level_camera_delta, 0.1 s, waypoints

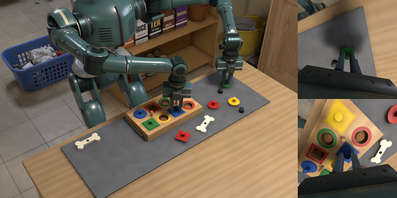R 95 1010 1126, 0 100 1, 100 0 -6, 22. L 336 1038 1336, 0 100 0, 100 0 4, 16. Base. Camera 1073, -1 65 76, 100 2 0

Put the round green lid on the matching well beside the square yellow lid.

R500499500500498500500 L500500500500499500494 B499499500
